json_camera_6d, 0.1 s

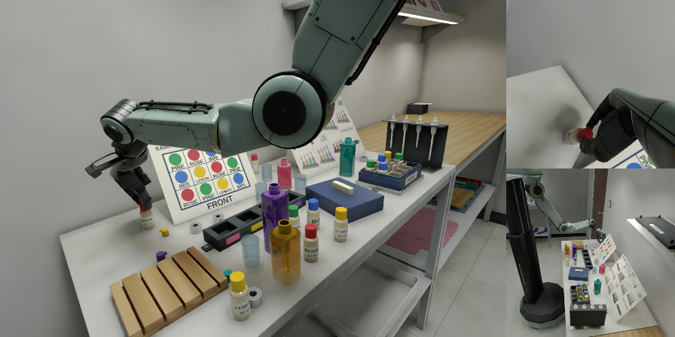R -294 87 713, 26 82 51, -74 -17 65, 9, tips 20 35 149, 21 74 150, 8 52 89, -13 48 79. Base. Camera 378, -7 -94 -33
{"arm": {"position": [-0.294, 0.087, 0.713], "rotation": [-0.621, 0.541, -0.567, -0.740, -0.169, 0.651], "gripper": 0.009, "thumb": [0.020, 0.035, 0.149], "index": [0.021, 0.074, 0.150], "middle": [0.008, 0.052, 0.089], "ring": [-0.013, 0.048, 0.079]}, "base": [0.000, 0.000, 0.000]}

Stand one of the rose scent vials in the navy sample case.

{"arm": {"position": [-0.294, 0.087, 0.713], "rotation": [-0.621, 0.541, -0.567, -0.740, -0.169, 0.651], "gripper": 0.000, "thumb": [0.021, 0.049, 0.146], "index": [0.023, 0.062, 0.147], "middle": [0.008, 0.051, 0.086], "ring": [-0.013, 0.048, 0.075]}, "base": [0.000, 0.000, 0.000]}
